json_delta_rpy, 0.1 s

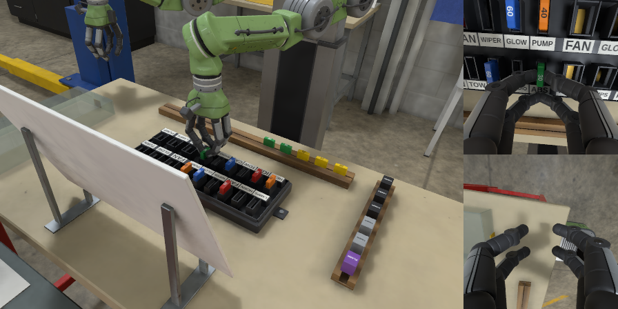R 412 -451 117, 0 0 -100, -99 -17 0, 32, tips 18 -24 146, 18 24 146, -18 24 146, -18 -24 146. L 573 69 59, 2 5 -100, 3 -100 -5, 1, tips 18 8 144, 18 -9 145, -18 -5 145, -18 4 144. Base. Camera 1112 459 530, -69 -42 -59, -54 84 4

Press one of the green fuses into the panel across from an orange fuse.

{"right": {"position": {"x": 0.8, "y": -0.1, "z": -0.4}}, "left": {"position": {"x": 0.7, "y": -0.4, "z": 2.7}, "grip": 0.00, "thumb": {"thumb_x": 0.0, "thumb_y": 10.5, "thumb_z": 6.0}, "index": {"index_x": 0.0, "index_y": -15.9, "index_z": 10.1}, "middle": {"middle_x": 0.0, "middle_y": -15.1, "middle_z": 10.1}, "ring": {"ring_x": 0.0, "ring_y": 15.1, "ring_z": 9.6}}}
